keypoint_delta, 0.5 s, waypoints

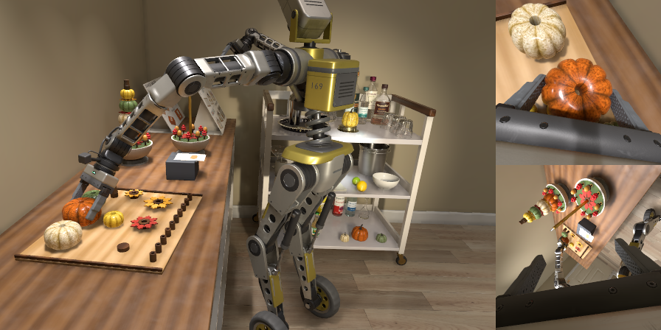R -76 125 1757, -45 65 -62, 65 71 28, 110. L -452 473 897, -41 79 -46, -75 0 66, 98. Base. Camera 520, 1 34 94, 100 -4 0

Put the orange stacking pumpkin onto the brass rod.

R501500500 L503440526504500496498500503 B500500500
